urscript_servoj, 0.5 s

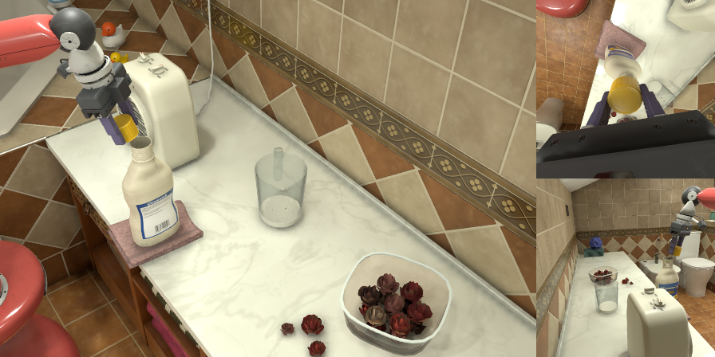R joints 104 -5 73 82 6 85 -157, 440 -182 317, 22 -11 -97, 79 60 11, 49. Torso joints 190. Camera 99 -1112 1004, 45 61 -65, 80 -60 0
servoj([1.8165, -0.0800, 1.2695, 1.4382, 0.0992, 1.4800, -2.7428])
rq_move(142)
set_torso([0.190])

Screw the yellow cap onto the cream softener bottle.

servoj([1.8101, -0.0822, 1.2586, 1.4387, 0.1030, 1.4826, -2.7449])
rq_move(165)
